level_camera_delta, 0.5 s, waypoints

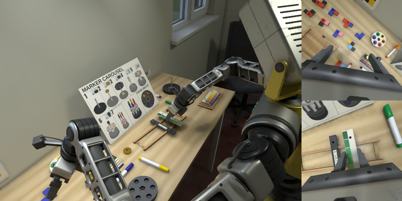R 80 689 869, -36 88 31, 66 0 75, 33. L -271 511 380, -50 87 6, 12 0 99, 110. Base. Camera 732, -2 56 83, 100 3 0

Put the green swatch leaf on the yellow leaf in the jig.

R538459541500462500492 L500500500
